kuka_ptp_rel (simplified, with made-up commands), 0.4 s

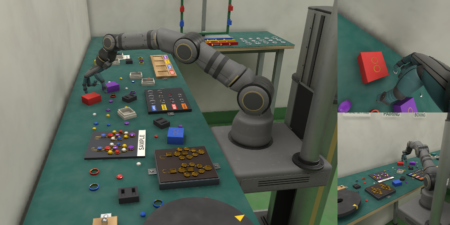R joints 31 54 -7 46 17 50 -23, 595 -322 29, -8 3 -100, 94 -32 -9, 48, tips 13 -2 104, 13 81 105, 5 36 62. Torso joints 394. Base. Camera 454 860 504, -12 -89 -45, -99 13 0

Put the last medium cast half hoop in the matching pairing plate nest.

PTP_REL {A1 0.18, A2 0.09, A3 0.28, A4 1.54, A5 0.19, A6 -1.57, A7 -0.61}
GRIP(48.1)
